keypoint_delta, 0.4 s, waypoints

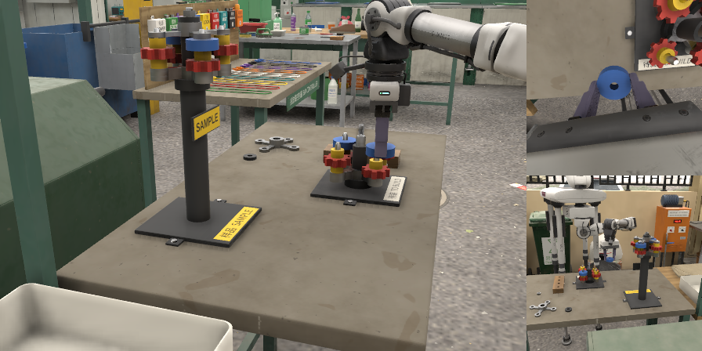R 212 279 966, 1 100 0, 19 0 98, 48. Base. Camera 1265, 0 33 94, 100 0 0

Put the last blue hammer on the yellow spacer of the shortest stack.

R514491587496500512505499490 B499500500
